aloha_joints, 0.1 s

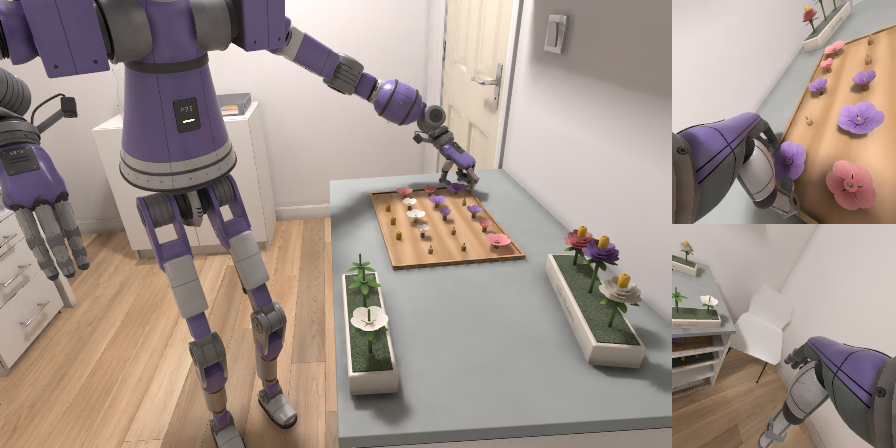R joints 2 96 -2 136 49 -53 63, 379 -302 273, 0 0 -100, 100 0 0, 96, tips 15 -12 123, 21 106 124, 4 106 125, -13 107 122. L joints 2 59 4 44 110 -35 -58, 279 673 20, 0 0 -100, -97 -23 0, 26, tips 16 -18 107, 16 -75 107, 7 -43 72, -10 -40 64. Torso joints 507. Base. Camera 994 -301 542, -72 52 -47, 61 79 -6
[0.040, 1.026, 0.075, 0.759, 1.922, -0.611, -1.021, 0.27, 0.016, -0.018, 0.107, 0.016, -0.075, 0.107, 0.007, -0.043, 0.072, -0.010, -0.040, 0.064, 0.032, 1.683, -0.040, 2.378, 0.861, -0.929, 1.103, 1.00, 0.015, -0.012, 0.123, 0.021, 0.106, 0.124, 0.004, 0.106, 0.125, -0.013, 0.107, 0.122, 0.507, 0.000, 0.000, 0.000]

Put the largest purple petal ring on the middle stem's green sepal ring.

[-0.020, 1.052, 0.092, 0.821, 1.925, -0.595, -0.970, 0.22, 0.017, -0.021, 0.106, 0.017, -0.071, 0.106, 0.007, -0.043, 0.069, -0.010, -0.040, 0.061, 0.037, 1.683, -0.045, 2.378, 0.861, -0.928, 1.103, 1.00, 0.015, -0.012, 0.123, 0.021, 0.106, 0.124, 0.004, 0.106, 0.125, -0.013, 0.107, 0.122, 0.507, 0.000, 0.000, 0.000]
